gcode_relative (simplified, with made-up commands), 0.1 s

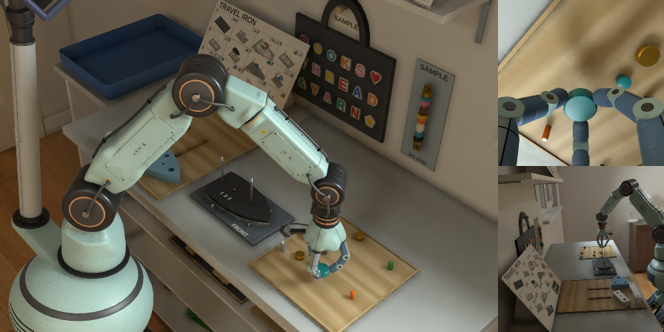R 328 -371 56, 0 0 -100, 95 30 0, 31, tips 0 -24 146, 20 11 147, -22 12 146. Base. Camera -560 -1107 1261, 52 58 -62, 75 -66 0

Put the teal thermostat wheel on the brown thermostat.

G91 G1 X2.9 Y25.3 Z9.3 A-0.2 B-0.1 C-1.6 S16.5
